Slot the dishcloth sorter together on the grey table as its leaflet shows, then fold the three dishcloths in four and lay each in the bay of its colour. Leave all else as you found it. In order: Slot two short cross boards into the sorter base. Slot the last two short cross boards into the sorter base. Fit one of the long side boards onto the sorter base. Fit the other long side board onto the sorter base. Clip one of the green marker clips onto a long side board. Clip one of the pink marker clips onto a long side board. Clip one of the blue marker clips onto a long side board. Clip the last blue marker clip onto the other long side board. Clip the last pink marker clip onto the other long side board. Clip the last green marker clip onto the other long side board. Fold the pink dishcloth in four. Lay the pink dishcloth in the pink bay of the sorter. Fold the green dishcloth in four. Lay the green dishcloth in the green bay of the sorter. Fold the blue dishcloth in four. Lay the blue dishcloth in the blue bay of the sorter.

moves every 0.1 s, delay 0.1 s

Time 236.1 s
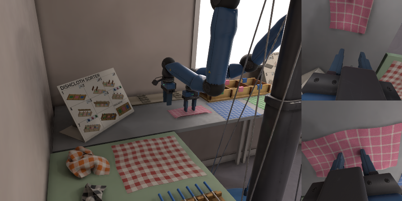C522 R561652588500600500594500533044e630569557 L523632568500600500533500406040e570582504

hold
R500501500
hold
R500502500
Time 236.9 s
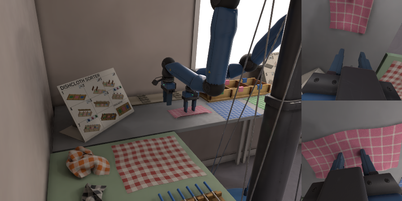C522 R560653588500600500594500533044e629568557 L523631568500600500533500406040e570582504

hold
hold
R501503500
hold
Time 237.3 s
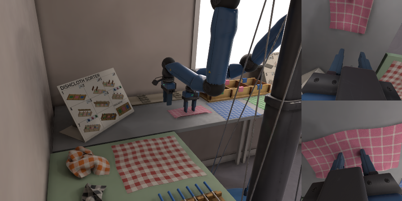C522 R560653588499600500594501533040e629568557 L523631568500600500533500406040e570582504

hold
R500503500500500500496
hold
hold
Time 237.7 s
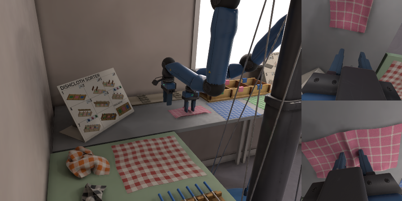C522 R560653588500600500594500533036e629568557 L523631568500600500533500406040e570582504

R501502499
R501502499500500500496
hold
R501503500
hold
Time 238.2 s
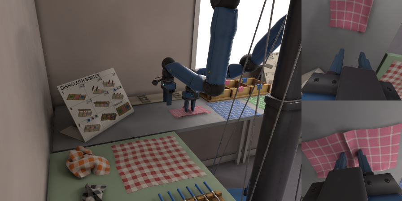C522 R560653588500600500594500533032e629568557 L523631568500600500533500406040e570582504

R501503500500500500495
hold
hold
hold
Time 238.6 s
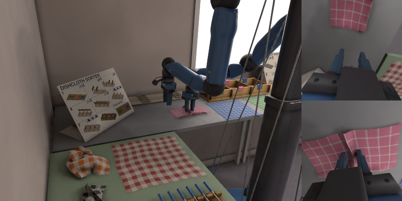C522 R560653588499600500594501534028e629568557 L523631568500600500533500406040e570582504

R501503499500500500496
hold
hold
hold
R501503500499500499495
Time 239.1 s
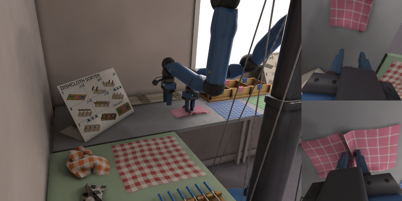C522 R560653588499600500594501534024e630569557 L523631568500600500533500406040e570582504

hold
hold
hold
R502502500500500500496
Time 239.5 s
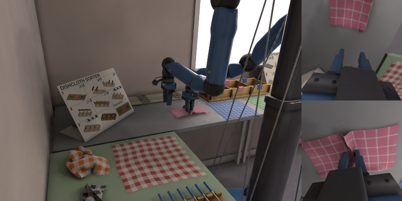C522 R560653588500600500594500534020e629568557 L523631568500600500533500406040e570582504

hold
hold
R501503499
R501503499500500500496
hold
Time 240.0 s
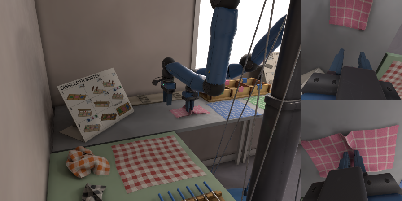C522 R560653588499600500594501534013e629568557 L523631568500600500533500406040e570582504

hold
hold
R502503500500500499496
R502503500500500499504
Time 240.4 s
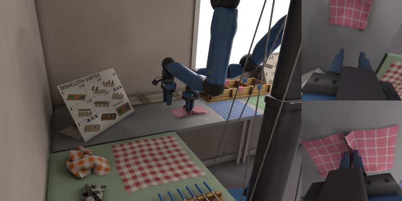C522 R560653588499600500594501534009e629568557 L523631568500600500533500406040e570582504

hold
R502504499500500500490
R502503499500500500497
R502503499500500499504
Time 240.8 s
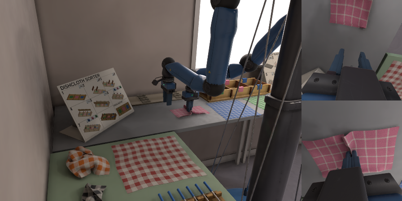C522 R560653588499600500594501534003e630569557 L523631568500600500533500406040e570582504

R502503500499500499495
hold
hold
hold
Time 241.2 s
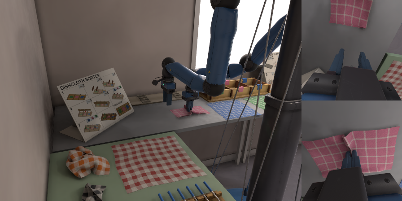C522 R560653588499600500594501534004e629568557 L523631568500600500533500406040e570582504

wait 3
R502504499
hold
hold
R502501499
R502497499
R501491500
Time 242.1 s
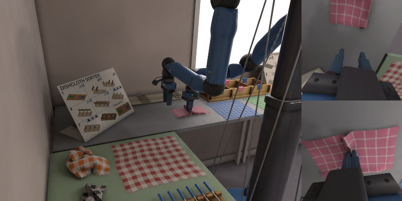C522 R561653588500600500594501534003e630569557 L523632568500600500533500406040e570582504

R500484500
R501479500
R501476500
R500476500
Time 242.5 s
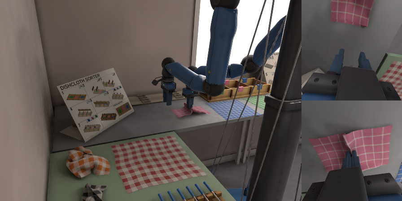C522 R561646588499600500594501534003e632570556 L523631568500600500533500406040e570582504

R500476501
R501476502
R502476503
R502477505
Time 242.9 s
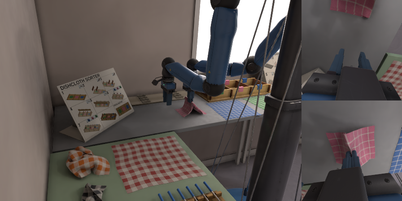C522 R561635589499600500594501534003e634571555 L523632568500600500533500406040e570582504

R503478507
R504478509
R505480510
R505483509
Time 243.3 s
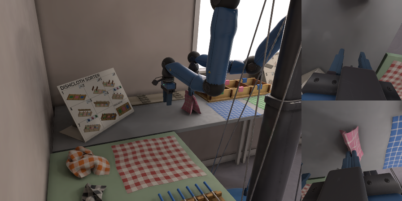C522 R563625592499600500594501534003e634571557 L523631568500600500533500406040e570582504

R504487507
R503492505
R502495503
R501498502
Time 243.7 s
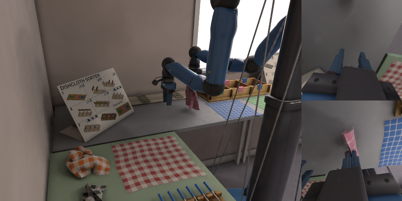C522 R564620595500600499594500534003e634571558 L523632568500600500533500406040e570582504

hold
hold
hold
hold
